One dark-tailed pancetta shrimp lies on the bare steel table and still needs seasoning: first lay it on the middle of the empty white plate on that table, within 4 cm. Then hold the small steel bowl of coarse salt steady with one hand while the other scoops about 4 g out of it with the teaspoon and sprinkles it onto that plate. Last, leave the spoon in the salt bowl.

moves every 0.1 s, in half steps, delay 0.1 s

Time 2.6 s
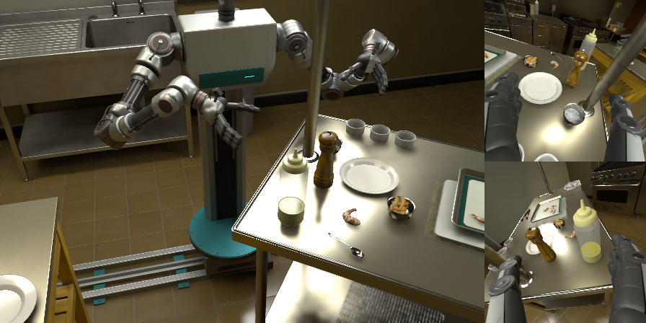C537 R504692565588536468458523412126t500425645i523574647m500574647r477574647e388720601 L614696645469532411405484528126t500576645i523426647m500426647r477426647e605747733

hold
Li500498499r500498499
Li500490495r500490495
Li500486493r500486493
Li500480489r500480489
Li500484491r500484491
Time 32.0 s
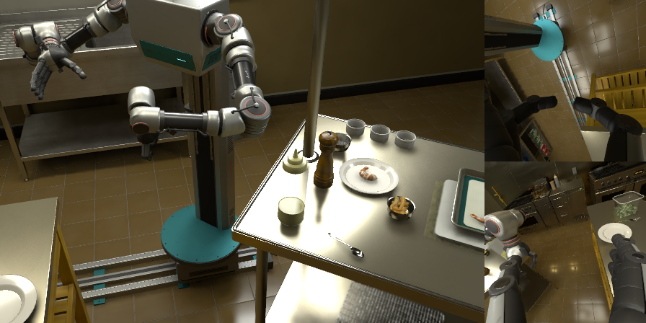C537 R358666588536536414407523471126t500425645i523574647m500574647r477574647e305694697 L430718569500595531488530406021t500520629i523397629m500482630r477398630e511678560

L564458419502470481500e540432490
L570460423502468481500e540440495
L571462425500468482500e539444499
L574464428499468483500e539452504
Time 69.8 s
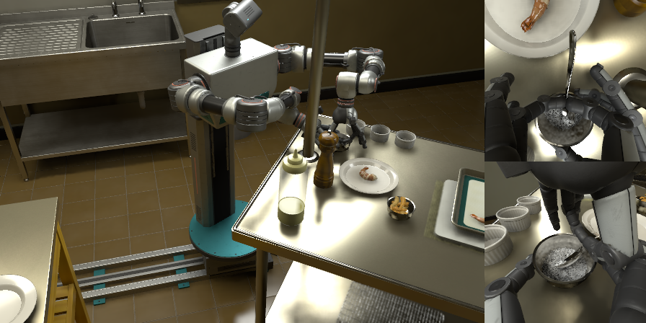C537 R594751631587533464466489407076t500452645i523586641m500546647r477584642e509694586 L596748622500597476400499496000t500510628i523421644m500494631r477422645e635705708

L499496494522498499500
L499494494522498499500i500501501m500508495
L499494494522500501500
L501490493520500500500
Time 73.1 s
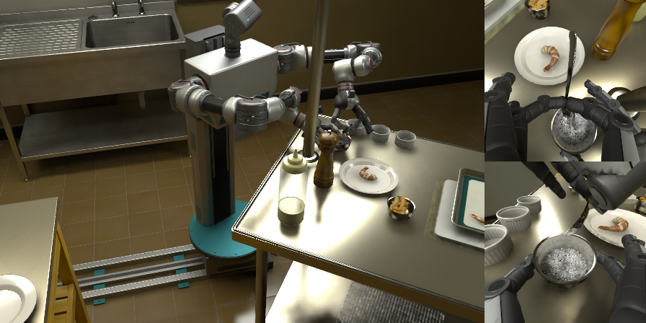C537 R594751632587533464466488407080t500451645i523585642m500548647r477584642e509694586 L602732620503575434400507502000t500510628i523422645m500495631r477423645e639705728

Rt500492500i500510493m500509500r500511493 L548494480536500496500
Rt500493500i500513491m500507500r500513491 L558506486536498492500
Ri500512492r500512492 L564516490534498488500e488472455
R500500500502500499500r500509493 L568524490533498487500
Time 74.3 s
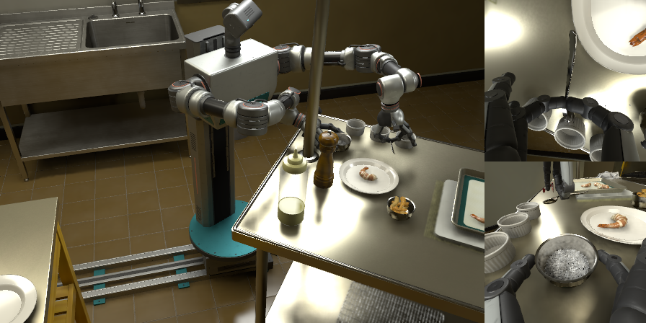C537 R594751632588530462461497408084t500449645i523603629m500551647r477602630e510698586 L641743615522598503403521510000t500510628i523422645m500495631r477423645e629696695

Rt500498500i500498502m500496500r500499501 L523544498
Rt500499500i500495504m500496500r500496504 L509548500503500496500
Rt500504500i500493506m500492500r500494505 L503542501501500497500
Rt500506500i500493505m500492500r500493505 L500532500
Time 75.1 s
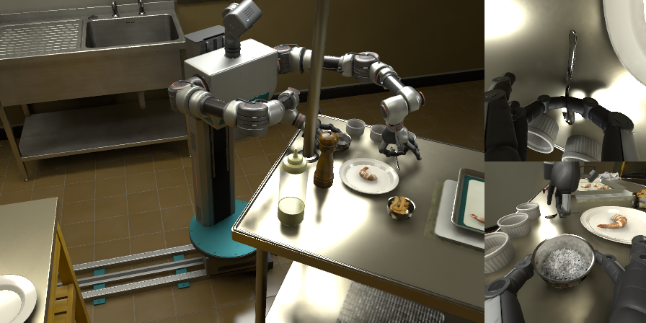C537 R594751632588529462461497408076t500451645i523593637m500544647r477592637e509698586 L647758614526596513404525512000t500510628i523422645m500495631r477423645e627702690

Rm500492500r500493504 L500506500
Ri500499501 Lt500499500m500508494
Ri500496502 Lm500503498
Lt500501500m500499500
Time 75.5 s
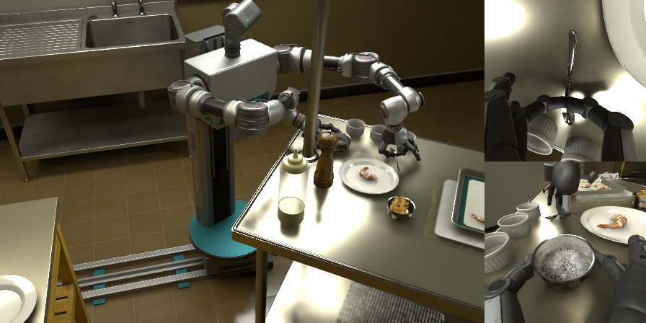C537 R593751632588529462461497408076t500451645i523591638m500544647r477585641e509698586 L647758614526596512404525512000t500510628i523422645m500494631r477423645e627702690

Ri500500499 Lt500502500
Ri500498501 Lt500503500m500498500
Lt500504501m500497501
Lt500507501i500495498m500492500r500495498
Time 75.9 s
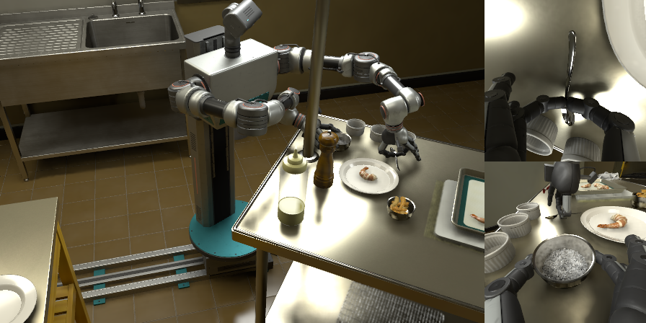C537 R593751632588529462461497408076t500451645i523587640m500544647r477584642e509698586 L647758614526596513404525512001t500511628i523422645m500493631r477423645e627702690

Lt500512501i500486492m500487500r500487493
Lt500510501i500486492m500490499r500486492
Lt500505501i500487492r500486492
Lt500501500i500487491m500498500r500488491
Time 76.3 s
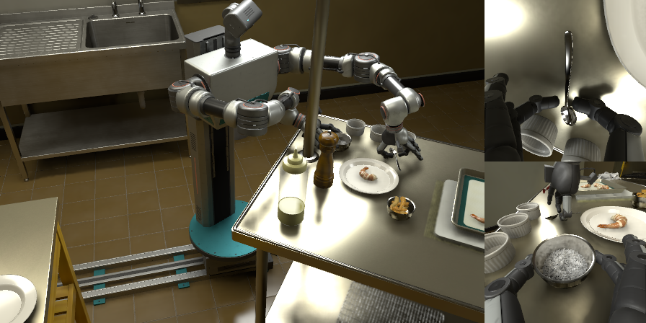C537 R594751632588529462461497408076t500451645i523585642m500544647r477584642e509698586 L647758614526596513404525512019t500520629i523412640m500483631r477413640e627702690

Lt500499500i500489492r500489492
Lr500494495
Lr500494494
Li500498498r500497497
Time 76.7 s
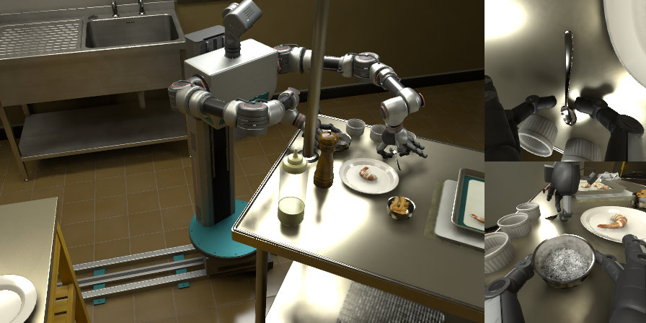C537 R594751632588529462461497408076t500451645i523585642m500544647r477584642e509698586 L647758614526596513404525512022t500521629i523400631m500481631r477400632e627702690

Lr500498498
Li500498498
Li500497497
Lr500496496
L500498500
L500494500
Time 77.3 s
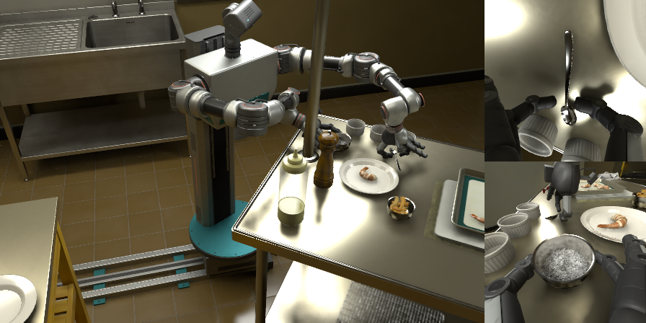C537 R594751632588529462461497408076t500451645i523585642m500544647r477584642e509698586 L647758614526596513404525512022t500521629i523400631m500481631r477400632e627702690

L500486500
L500478500i500498498m500501500r500497497
L497476495496496506500i500497497r500496496
L496480491493492514500
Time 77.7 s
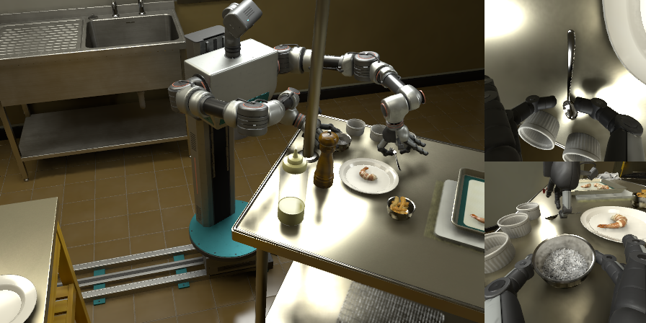C537 R593751632588529462461497408076t500451645i523585642m500544647r477584642e509698586 L647754614524596512403523511021t500521629i523400632m500482631r477400632e627701690

L496486486490490520500r500496496
L496492482489488523500i500496496
L495496485490488520500
L495498489492492515500
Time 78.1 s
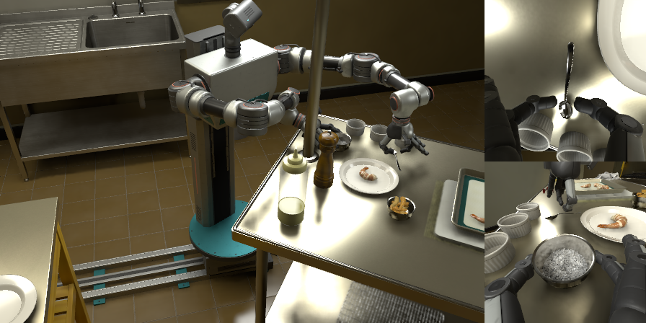C537 R594751632588529462461497408076t500451645i523585642m500544647r477584642e509698586 L646752611508599506400508501021t500521629i523400631m500482631r477400632e626702689

L497498495495496509500
hold
hold
hold
hold
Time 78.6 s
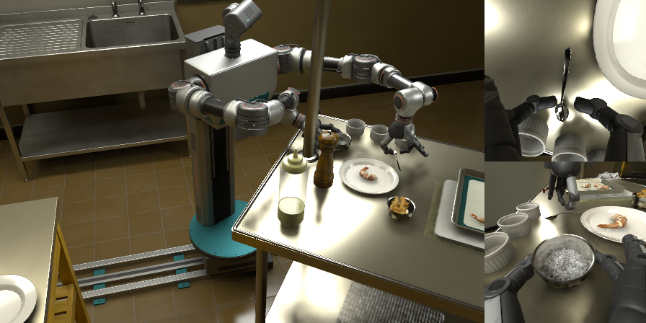C537 R594751632588529462461497408076t500451645i523585642m500544647r477584642e509698586 L645752610504600504400504499021t500521629i523400631m500482631r477400632e626703688

L502500499
L502504499
L502508499
L504510498
L504510498
L504510498500502500500
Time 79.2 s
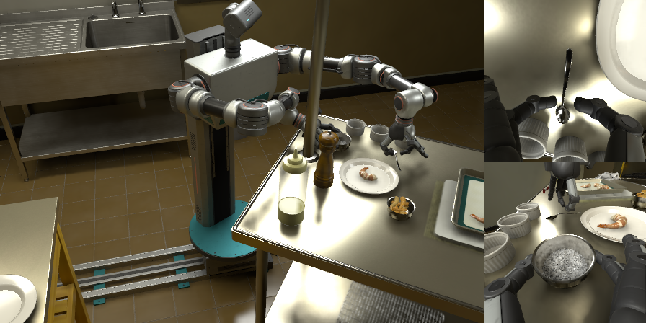C537 R594751632588529462461497408076t500451645i523585642m500544647r477584642e509698586 L646753610504600504400504499021t500521629i523400631m500482631r477400632e626704688

L504510498
L502510499
L503510501
L503510501
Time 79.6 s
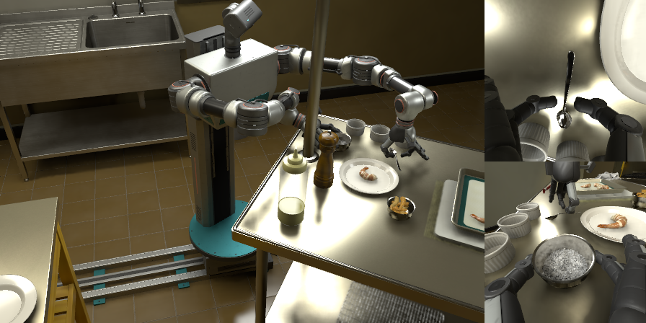C537 R594751632588529462461497408076t500451645i523585642m500544647r477584642e509698586 L647755609504600504400504500021t500521629i523400631m500482631r477400632e626705688

L500510500
L500510500
L500510500
L500510500
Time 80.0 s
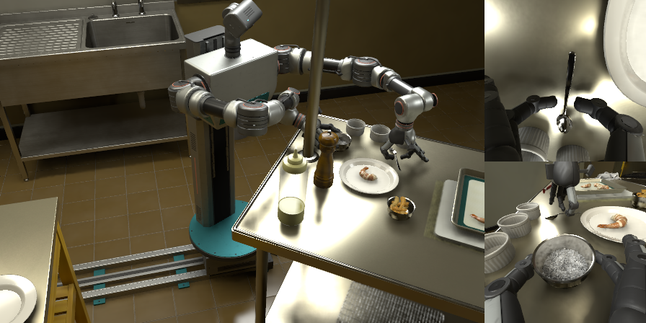C537 R594751632588529462461497408076t500451645i523585642m500544647r477584642e509698586 L647758609504600504400504500021t500521629i523400631m500482631r477400632e626706688

L500508500
L500508500
L500510500
L500510500
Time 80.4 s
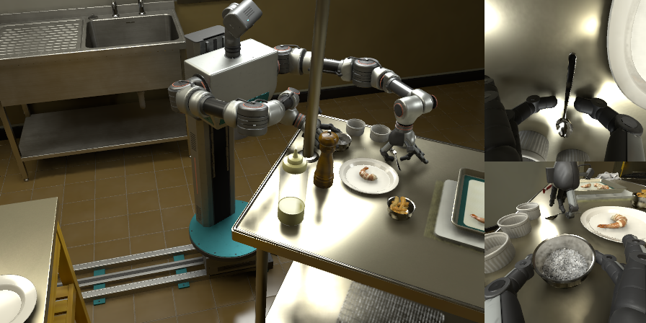C537 R594751632588529462461497408076t500451645i523585642m500544647r477584642e509698586 L647760609504600504400504500021t500521629i523400631m500482631r477400632e626707688

L500510500
Lt500500501
L500500500
Lm500499500
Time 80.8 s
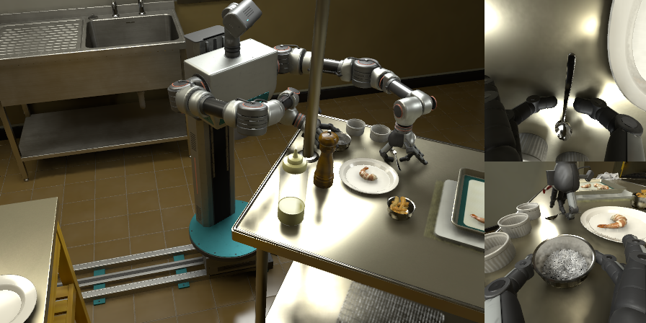C537 R593751632588529462461497408076t500451645i523585642m500544647r477584642e509698586 L647760609504600504400504500020t500520628i523400631m500482630r477400632e626707688

R502500499 L502500499t500500502
hold
hold
hold
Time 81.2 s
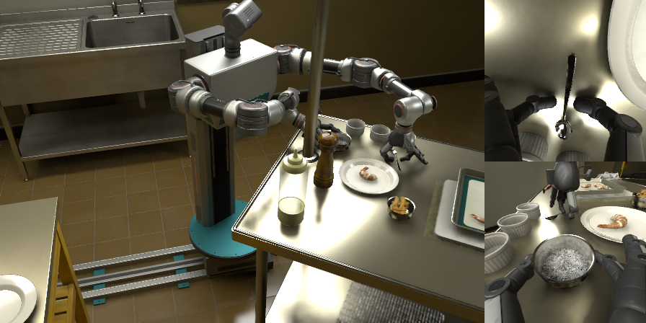C537 R594751632588529462461497408076t500451645i523585642m500544647r477584642e509698586 L647760609504600504400504500021t500520629i523400631m500481630r477400632e626707688

Lt500501501
hold
Lt500496500i500497498m500504500r500497497
Lt500495500m500505500
hold
Lt500496500m500505500
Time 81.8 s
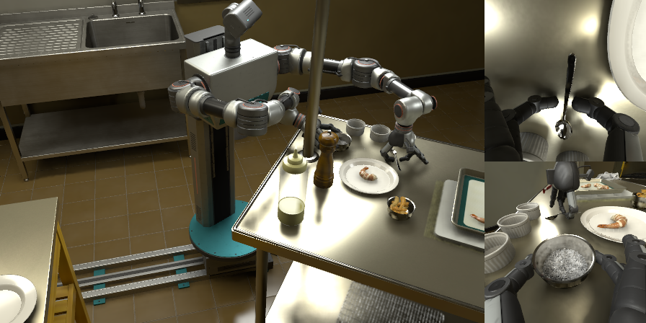C537 R594751632588529462461497408076t500451645i523585642m500544647r477584642e509698586 L647760609504600504400504500013t500516629i523398630m500485630r477401632e626707688

L501502502t500497500m500505500
Lt500497500m500505500
Lt500497500m500505500
Lt500497500m500505500
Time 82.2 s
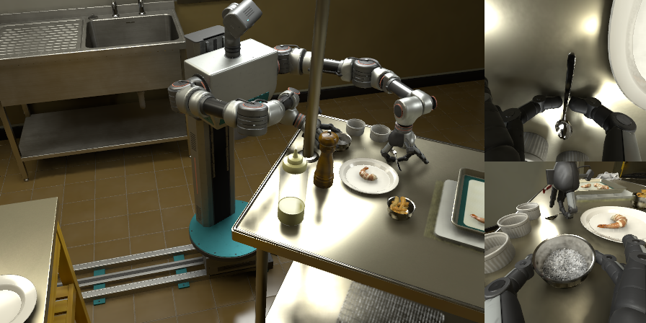C537 R594751632588529462461497408076t500451645i523585642m500544647r477584642e509698586 L647760609504600504400504500005t500513629i523397629m500490631r477401632e626707688

Lt500496500m500505500
Lt500500499i500501501m500502498r500497497
Lt500498498i500505504m500505496r500499499
Lt500498497i500506505m500506495r500503503
Li500506505r500505504
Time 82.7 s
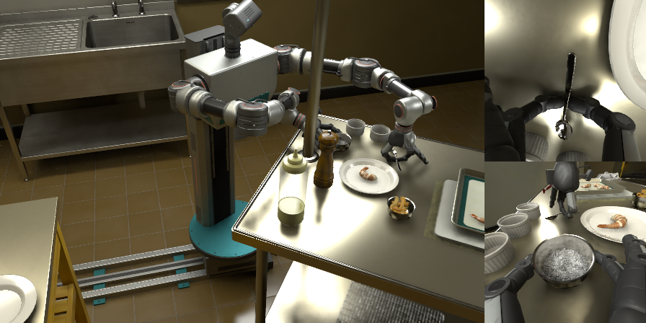C537 R594751632588529462461497408076t500451645i523585642m500544647r477584642e509698586 L647760609504600504400504500002t500512628i523401632m500492630r477403634e626707688

L500502500t500496498i500506505m500507497r500506505
Li500506505r500506504
L500502500i500507505
Lm500506497r500504503
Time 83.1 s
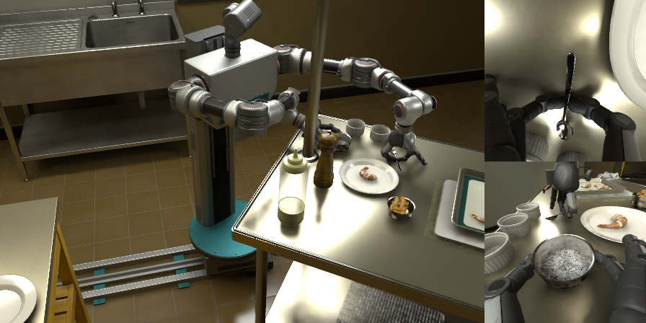C537 R594751632588529462461497408076t500451645i523585642m500544647r477584642e509698586 L647760609505600504400505500002t500512628i523405636m500493630r477408638e626707688

Li500507505r500503502
hold
hold
L500500500t500497499i500506504r500504503
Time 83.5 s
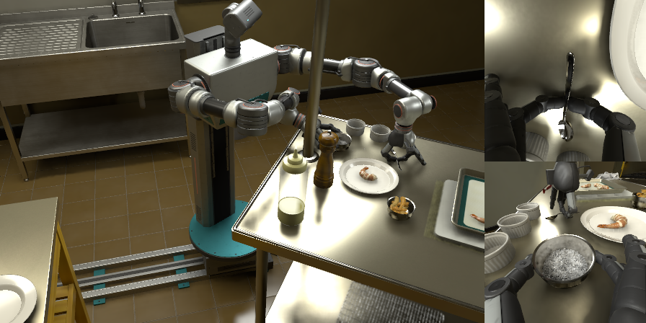C537 R594751632588529462461497408076t500451645i523585642m500544647r477584642e509698586 L647760609506600504400506500001t500512628i523406637m500492630r477408638e626707688

L497498499i500505503r500505503
R502500499 L499494498
L500488500i500505503r500502501
L500480500i500507504r500504502
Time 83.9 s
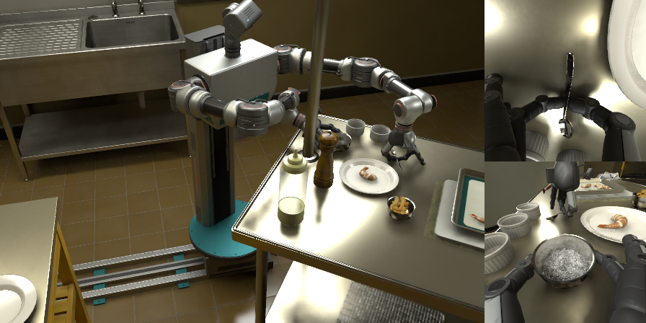C537 R594751632588529462461497408076t500451645i523585642m500544647r477584642e509698586 L647759609505600504400505500001t500512628i523410639m500492630r477412641e626707688

L500474500i500506504r500504502
L497466499
L492458502498500501500i500504502r500504502
L478458504489500501500i500501500r500504502
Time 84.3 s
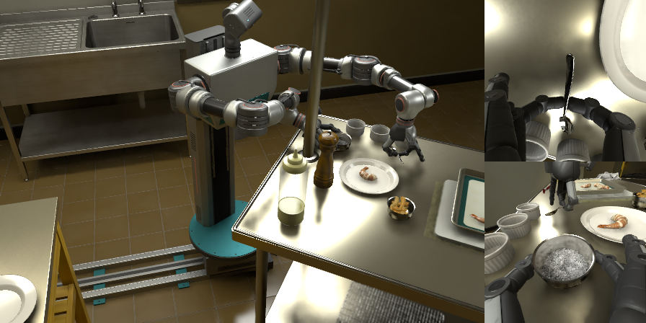C537 R594751632588529462461497408075t500451645i523585642m500544647r477584642e509698586 L646752609504600503400504500001t500512628i523417643m500492630r477416643e626703688

L460462505483500501500
L442468509475502503500i500501500m500507496r500503501
L426474512469502504500i500503501r500503501
L418476514465502505500
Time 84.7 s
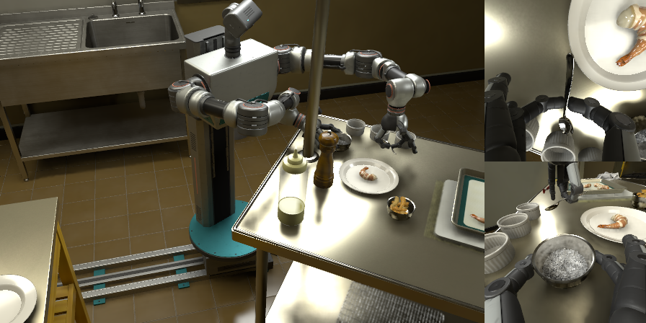C537 R594751632588529462461497408075t500451645i523585642m500544647r477584642e509698586 L634744611504599485400504500001t500512628i523419644m500493630r477421644e632702701

L417476512466502507500i500504501r500502501
L417476512466500507500
L417478510463500506500
L417478512463502506500
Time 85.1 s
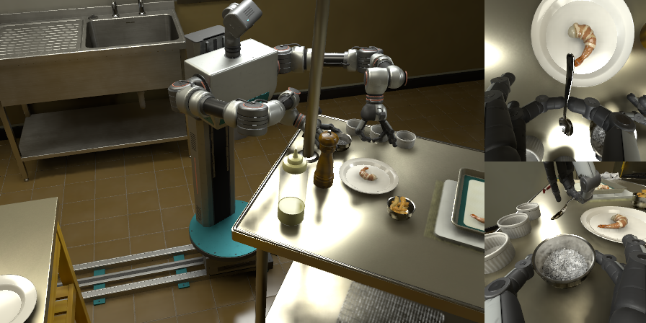C537 R594751632588529462461497408075t500451645i523585642m500544647r477584642e509698586 L616739613501591460400501500001t500512628i523423645m500493630r477422645e636705714

L417478512466502507500
L423480510468502506500
R500500500 L434484509471502505500
L452488507479502503500
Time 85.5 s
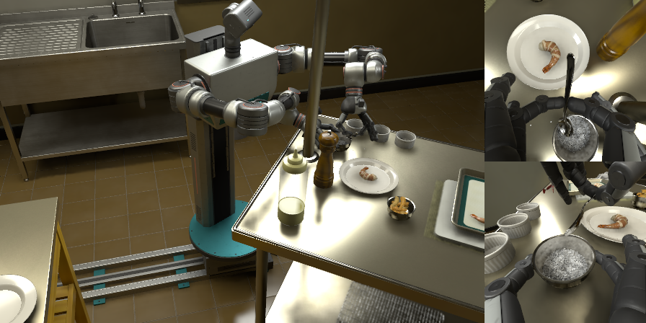C537 R594751632588529462461497408075t500451645i523585642m500544647r477584642e509698586 L600734614498579439400498501001t500512628i523423645m500493630r477423645e638708722

L471492505488502503500
L487496501
L496500500
hold
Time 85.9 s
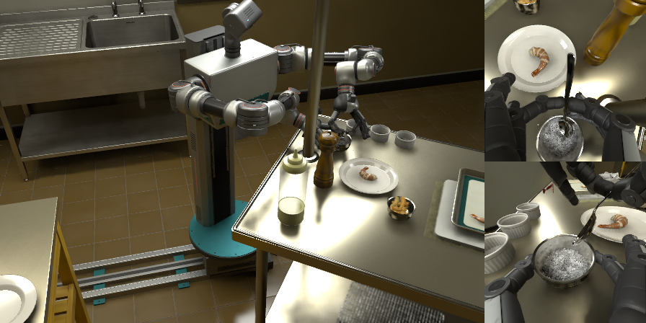C537 R594751632588529462461497408075t500451645i523585642m500544647r477584642e510698586 L596733615496576435400497502001t500512628i523423645m500493630r477423645e638708723

hold
hold
hold
hold
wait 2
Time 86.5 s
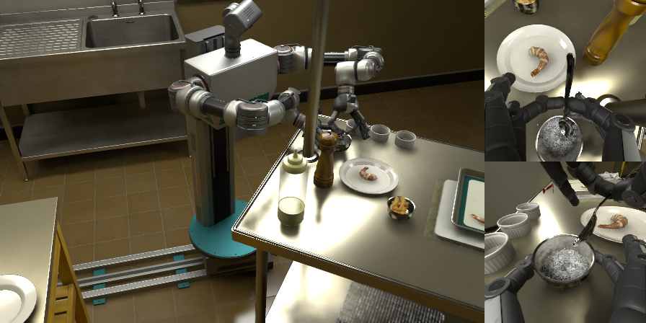C537 R594751632588529462461497408075t500451645i523585642m500544647r477584642e510698586 L596733615496576435400497502001t500512628i523423645m500493630r477423645e638709723

L504494498
L508490498502500499500
L523492498510498498500
L541498494517498494500
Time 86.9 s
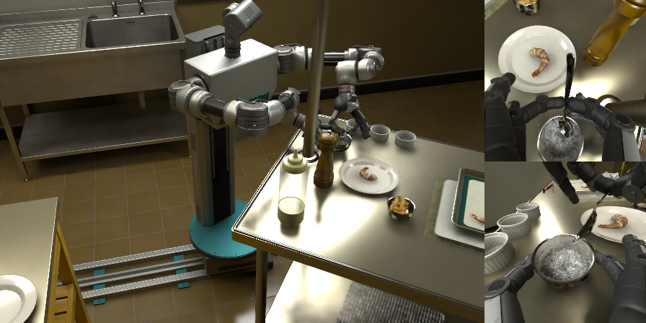C537 R594751632588529462461497408075t500451645i523585642m500544647r477584642e510698586 L597732615496577436400497502001t500512628i523423645m500493630r477423645e638707722

L559508490525498493500
L572518488532498492500
L579524490533496491500
L581526489535496490500
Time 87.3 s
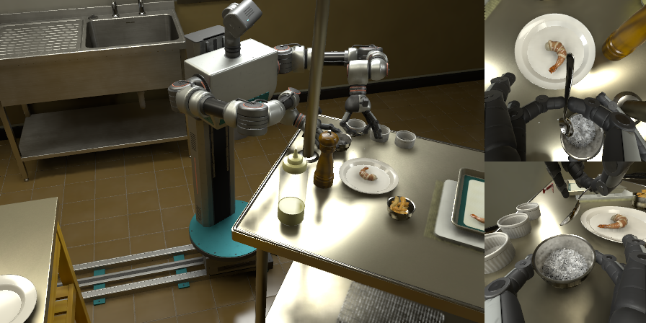C537 R594751632588529462461497408075t500451645i523585642m500544647r477584642e510698586 L611735613501588453400502501001t500512628i523423645m500493630r477423645e637705715

L581526489535496490500
L580528487534496488500
L580528487534496488500
L579526490534498488500
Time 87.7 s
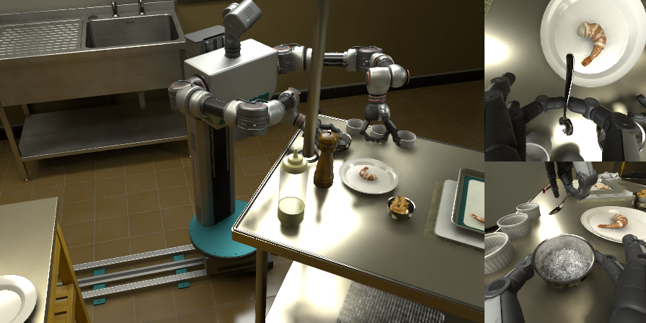C537 R594751632588529462461497408075t500451645i523585642m500544647r477584642e510698586 L629741611508597477400508500001t500512628i523423645m500493630r477423645e633702703

L575526489532498489500
L566530489529496491500
L548534493521498493500
L531540496513498494500
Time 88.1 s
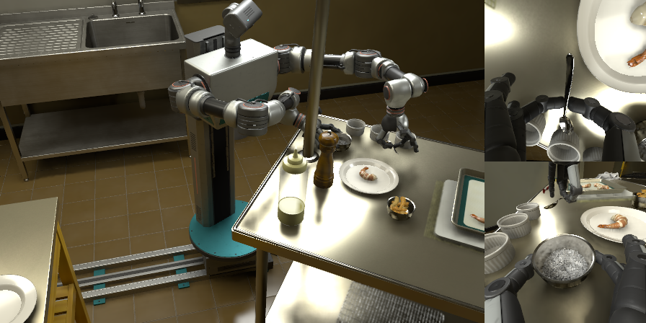C537 R594751632588529462461497408075t500451645i523585642m500544647r477584642e510698586 L644747610513599500401513500001t500512628i523423645m500493630r477423645e627701691

L514544498
R498500501 L504544500501500497500
R497500499 L500534500
R496500497 L500524500
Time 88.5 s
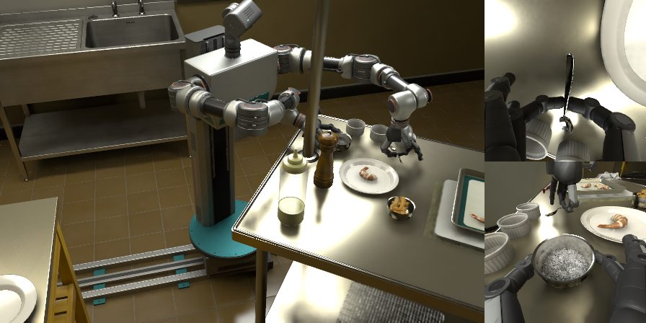C537 R594751632588529462461497408075t500451645i523585642m500544647r477584642e509698586 L647756610515599504401515501001t500512628i523423645m500493630r477423645e627705689

L500516500t500498500m500507495
R497500499 L500510500
hold
L500502500m500505496
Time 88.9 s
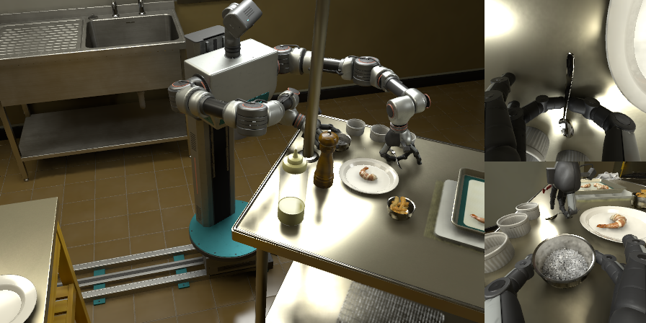C537 R593751632588529462461497408075t500451645i523585642m500544647r477584642e509698585 L647759609516599504401516501002t500512629i523423645m500493630r477423645e627706690

Lt500499499m500502499
Lt500500499m500499500
Lt500501499m500499500
Lt500502500m500498500
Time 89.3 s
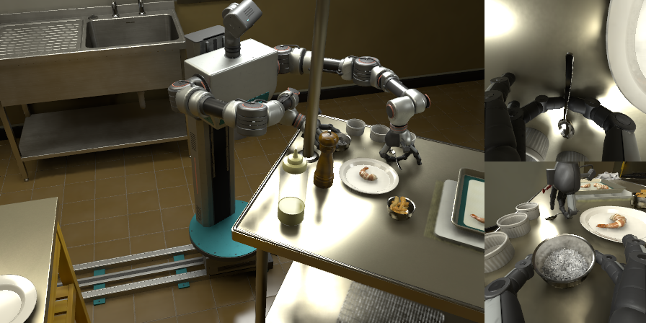C537 R593751632588529462461497408075t500451645i523585642m500544647r477584642e509698585 L647760609516599504401516501003t500513629i523423645m500492630r477423645e627706690

Lt500503500m500498500
Lt500507501i500493497m500492500r500493497
Lt500507500i500484492m500491500r500486492
Lt500505500i500485492r500486492
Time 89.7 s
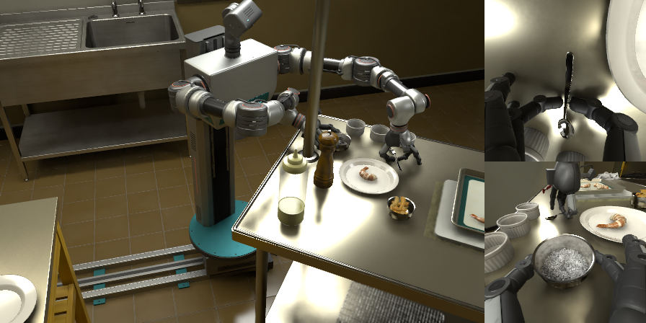C537 R593751632588529462461497408075t500451645i523585642m500544647r477584642e509698585 L647760609516599504401516501012t500517629i523420644m500487630r477420644e627706690

Li500484490r500487491
Li500488491r500488491
Li500491493r500490492
Lr500493495
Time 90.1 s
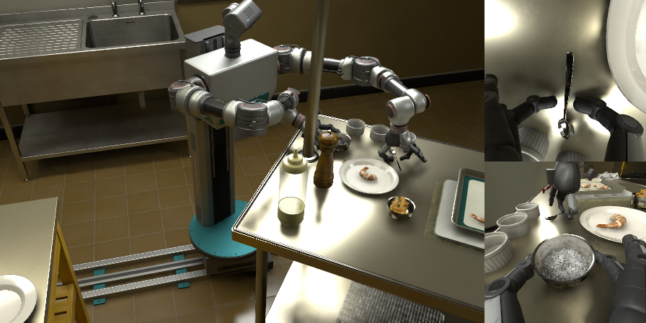C537 R593751632588529462461497408075t500451645i523585642m500544647r477584642e509698585 L647760609516599504401516501020t500520628i523403634m500482630r477406635e627706690

Li500497498r500496497
Lr500498498
L499500498501500502500t500500501r500499499
L497500499500500504500
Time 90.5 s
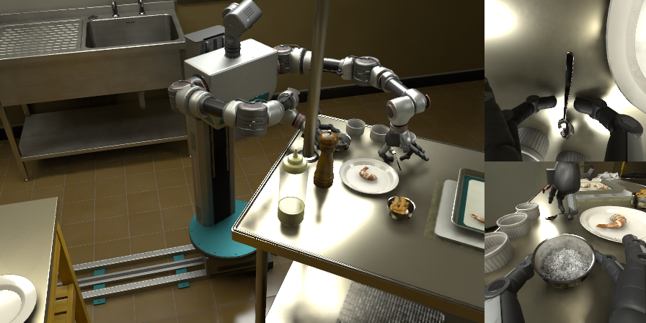C537 R593751632588529462461497408075t500451645i523585642m500544647r477584642e509698585 L647760609516599504401516501021t500520628i523398630m500481630r477399630e627706689

L496500500500500509500i500498498
L496500502500500513500i500498498
L498500501500500513500
L497502499501500511500
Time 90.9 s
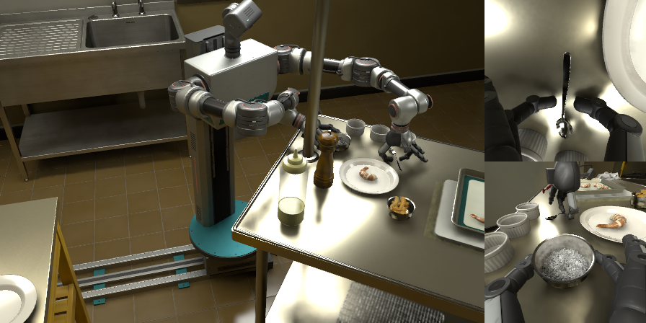C537 R593751632588529462461497408075t500451645i523585642m500544647r477584642e509698585 L646759609508600503400508501021t500520629i523399631m500481630r477397629e627707689

L497502499
hold
hold
hold
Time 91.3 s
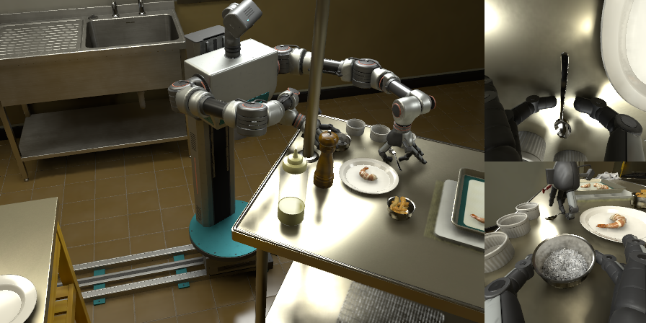C537 R593751632588529462461497408075t500451645i523585642m500544647r477584642e509698585 L645760609505600504400505501021t500520629i523399631m500481630r477397629e627708688

L501502502500496500500
L504504503500492500500
L504504503500490500500
L503504501
Lt500495500i500498498m500505500
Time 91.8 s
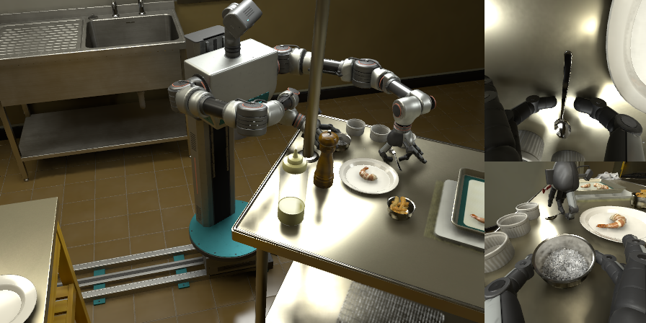C537 R593751632588529462461497408075t500451645i523585642m500544647r477584642e509698585 L646760610504600504400505495021t500520629i523399631m500481630r477397629e627708689

hold
hold
L500504500t500497500m500505500
Lt500497500m500505500
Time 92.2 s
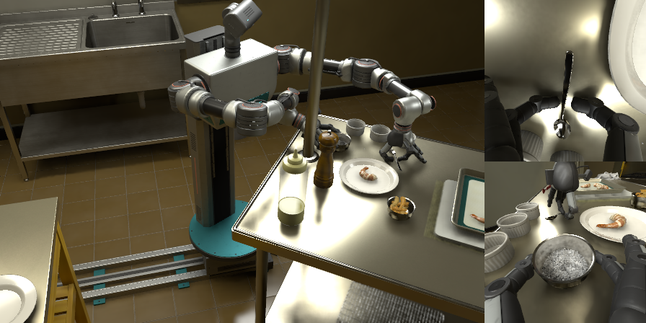C537 R593751632588529462461497408075t500451645i523585642m500544647r477584642e509698585 L646760610504600504400505495013t500516629i523400631m500486630r477397629e627708689

Lm500505500
Lt500497501m500505500
Lt500497501m500505500
Lt500497501m500505500
